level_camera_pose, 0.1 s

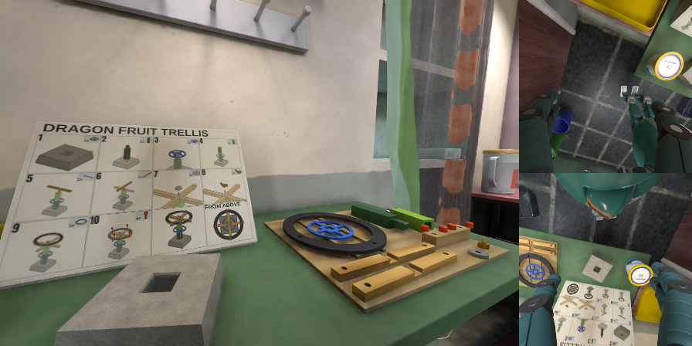R -80 -206 75, -3 100 4, -80 0 -60, 126, tips 0 -74 146, 12 72 147, -12 72 147. L -535 -201 -105, 0 100 0, 77 0 64, 126, tips 0 75 145, 12 -74 147, -12 -74 147. Base. Head -40 6. Camera 228, 0 10 99, 100 0 0
R480449269497600504420500440126t500500500i500500500m500500500 L366450224500600500577500564126t500500500i500500500m500500500 B500500500 E500500

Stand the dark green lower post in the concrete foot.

R485452274497600504406499465107t500511500i500489500m500489500
